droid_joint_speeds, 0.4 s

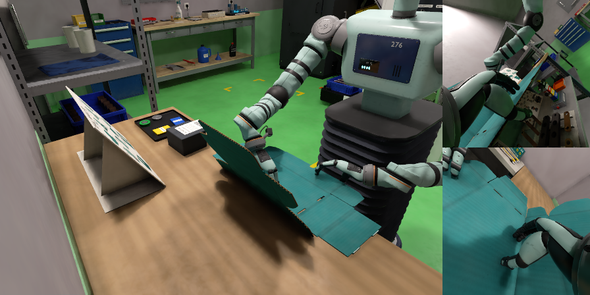R joints 47 16 -24 70 85 -88 -25, 540 -40 816, 1 4 -100, 21 98 4, 46, tips 12 9 105, 17 68 106, 3 68 106. L joints -3 21 -24 110 93 -43 -58, 359 37 801, 31 -59 -75, -35 66 -67, 46, tips 14 -9 105, 18 -68 105, 4 -68 105. Torso joints 253. Base. Camera 1024 427 1355, -48 -71 -52, -81 58 -4

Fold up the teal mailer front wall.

[0.00, -0.01, 0.00, -0.05, -0.01, 0.03, -0.06, 0.46, 0.002, 0.002, -0.002, 0.000, 0.000, 0.000, 0.000, 0.000, 0.000, 0.36, -0.07, 0.01, 0.33, -0.74, -0.30, 1.21, 0.58, -0.003, -0.002, 0.000, 0.000, 0.000, 0.000, 0.000, 0.000, 0.000, -0.002, 0.000, 0.000, 0.000]
